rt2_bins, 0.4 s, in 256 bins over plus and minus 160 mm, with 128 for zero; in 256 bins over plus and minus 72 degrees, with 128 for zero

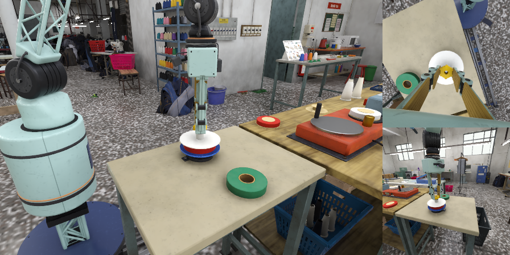R 454 -429 120, 0 0 -100, 49 87 0, 42. Camera 71 -983 402, 49 77 -40, 85 -53 0

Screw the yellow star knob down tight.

0 128 128 128 128 128 64 203
